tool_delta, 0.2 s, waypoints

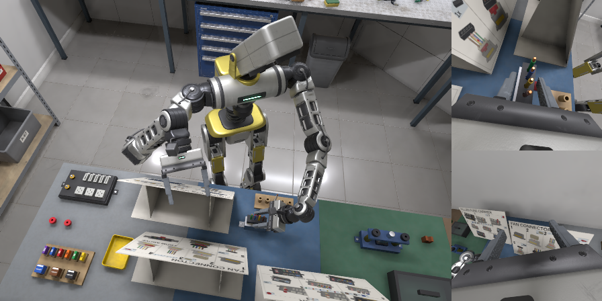R -77 741 336, 21 57 -79, -97 0 -26, 89. L 158 1142 417, -71 70 11, 15 0 99, 43. Base. Camera 1229, 2 84 55, 100 -3 0

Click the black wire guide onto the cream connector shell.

R500499501500501500500 L511500459500501499500 B501500500
